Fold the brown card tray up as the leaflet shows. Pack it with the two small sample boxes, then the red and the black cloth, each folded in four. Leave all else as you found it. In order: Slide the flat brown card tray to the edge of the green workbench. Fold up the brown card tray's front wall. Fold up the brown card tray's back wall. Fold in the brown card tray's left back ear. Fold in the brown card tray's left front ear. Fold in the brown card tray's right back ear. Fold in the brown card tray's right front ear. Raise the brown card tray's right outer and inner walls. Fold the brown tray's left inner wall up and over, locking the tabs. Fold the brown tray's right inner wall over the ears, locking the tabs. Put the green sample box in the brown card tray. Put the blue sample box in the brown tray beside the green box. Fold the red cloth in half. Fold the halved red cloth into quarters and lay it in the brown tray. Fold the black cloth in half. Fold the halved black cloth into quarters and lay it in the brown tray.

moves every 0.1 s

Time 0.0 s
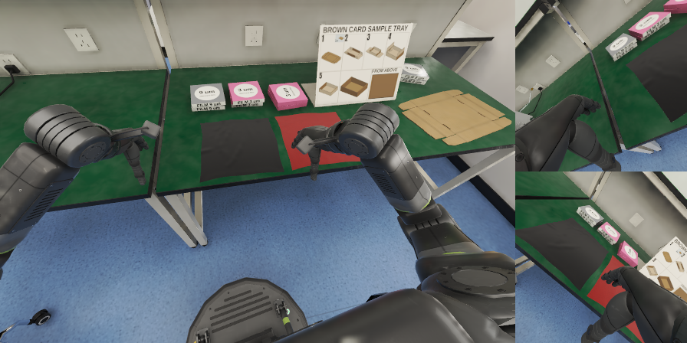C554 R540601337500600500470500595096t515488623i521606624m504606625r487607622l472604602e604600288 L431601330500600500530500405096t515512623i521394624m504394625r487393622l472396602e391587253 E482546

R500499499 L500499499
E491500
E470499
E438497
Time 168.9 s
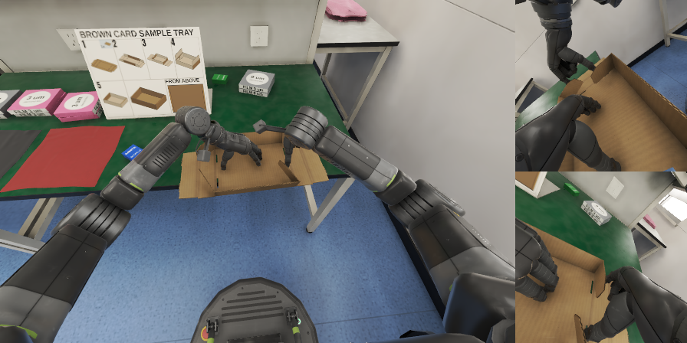C554 R529617356500600500514500599062t515494624i515599625m506544574r490540566l478539560e592592296 L490627350503600501402503481096t515512622i521395624m504394625r488394622l472396603e421594286 E494546

hold
hold
hold
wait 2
Rt500499499
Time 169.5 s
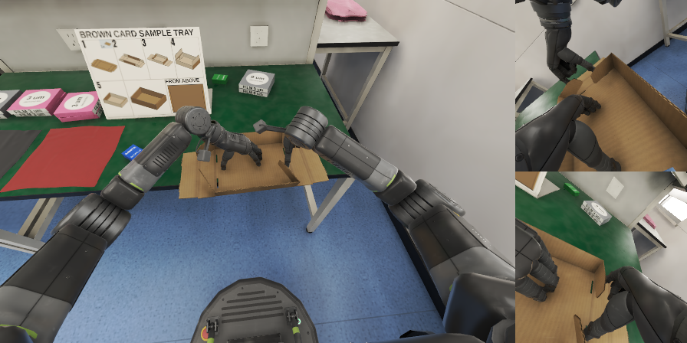C554 R529617356500600500514500599062t515495625i515599625m506544574r490540566l478539560e592592296 L490627350503600501402503482096t515512622i521395624m504394625r488394622l472396603e421594286 E494546

Lm498502501
Lm498502502
hold
hold
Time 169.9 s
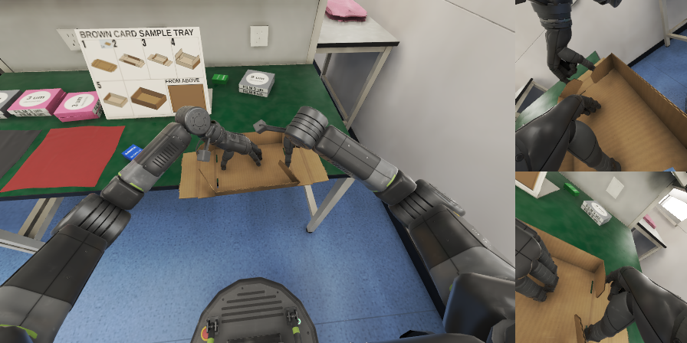C554 R529617356500600500514500599062t515494624i515599625m506544574r490540566l478539560e592592296 L490627350503600501402504482096t515512622i521395624m504394626r488394622l472396603e421594286 E494546

hold
Rt501500500
hold
hold
hold
hold
hold
hold
Lm498501500
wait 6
Lm499502501
hold
hold
hold
hold
Lm499502502
hold
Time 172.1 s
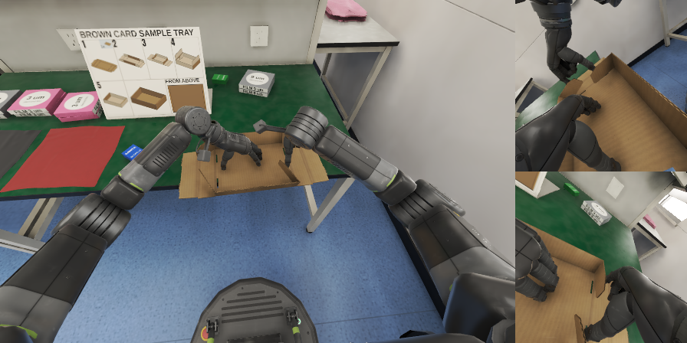C554 R529617356500600500514500599062t515494624i515599625m506544574r490540566l478539560e592592295 L490627350503600501402503481096t515512622i521395624m504394625r488394622l472396603e421594286 E494546

Rt500500501
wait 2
Rt501500500
hold
Lm498501501
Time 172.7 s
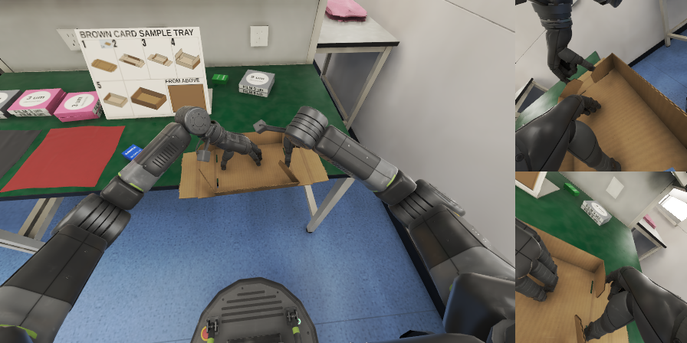C554 R529617356500600500514500599062t515495625i515599625m506544574r490540566l478539560e592592296 L490627350503600501402504481096t515512622i521395624m504394626r488394622l472396603e421594286 E494546

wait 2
Rt501500499 Lm498501500
hold
R502500500
R508499501501498500500
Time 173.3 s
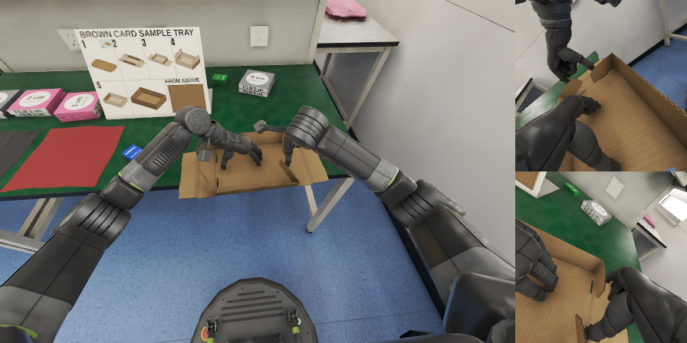C554 R530617356500600500514500599061t516495624i515599625m506544574r490540566l478539560e592592295 L490627350503600501402503482096t515512622i521395624m504393625r488394622l472396603e421594286 E494546

R516497503501495500500t500502500i500498500
R525496504502491500500t499508501i500493501m500500499r500500499l501500499
R531496504502489500500t500516502i501486502m500500497r500500497l501500497e534488484
R532496503502489500500t500524500i501478501
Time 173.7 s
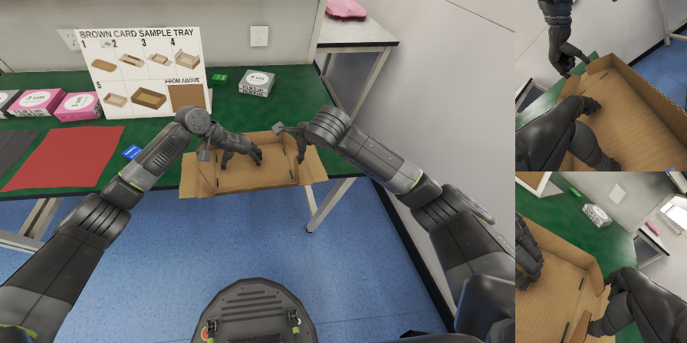C554 R539616358500600502502498600044t515507626i515588627m506544572r490540564l479540558e601589291 L490627350503600501402503482096t515512622i521395624m504393625r488394622l472396603e421594286 E494546

R530496502502489500500t501522499i501480500m500500497r500500497l500500497
R525497501502489501500t500490499i500510498m500500502r500500503l500500502
R522498500503488501500t499484499i499514498r500500502l500500502
R518499499503487501500r500500502 Lm499502501
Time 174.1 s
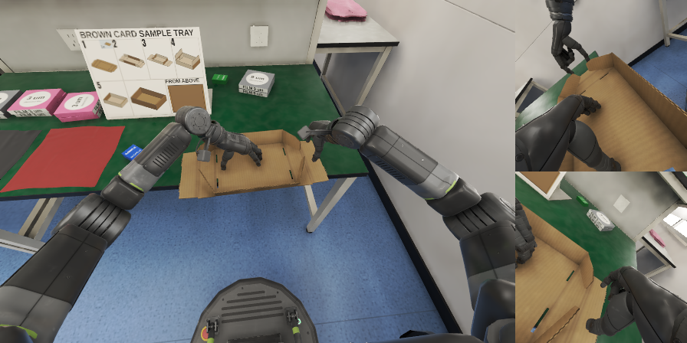C554 R549615358499600505486495599046t515505625i515589626m506544574r490540565l479539559e612585284 L490627350503600501402503482096t515512622i521395624m504394625r488394622l472396603e421594286 E494546

R515500497504486502500t500497498i500500496r500500501l500500501
R513500495505485503500t500503499i500498500
R513502492505485503500t500508501i500493501m500500499r500500499l500500499 Lm498502502
R513501491505485503500t500500498i500497494m500500501r500500501l500500501
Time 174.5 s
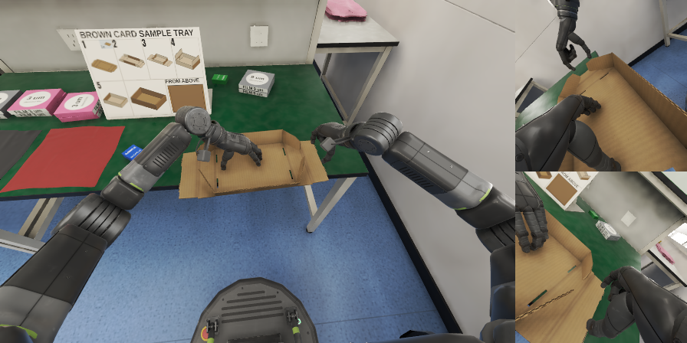C554 R554616356494599511467488594040t515509624i515585625m506544573r490540565l479539559e621581276 L490627350503600501402503482096t515512622i521395624m504394625r488394622l472396603e421594287 E494546

R512502490505484503500t500501493i500498492m500500501r500500501l500500501
R512503489505484504500t500500492i500501492
R511504489505484504500t500503492i500498492
R511503489505485503500t500504493i500498496 Lm499501501
